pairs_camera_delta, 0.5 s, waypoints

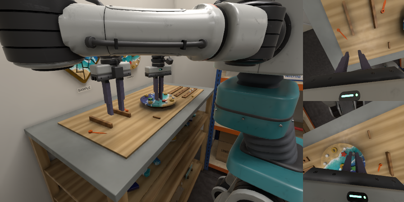R 38 -19 787, 3 94 35, -89 18 -41, 14. L -131 31 543, 2 94 35, 68 -27 68, 37. Base. Camera 334, -2 -94 -35

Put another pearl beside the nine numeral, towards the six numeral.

R: position x=-2 y=+11 z=+2 rotation rx=-0.1 ry=+0.2 rz=+0.2 grip=-14 | L: position x=+0 y=+0 z=+0 | base forward=+0 left=+0 turn_left=+0.0
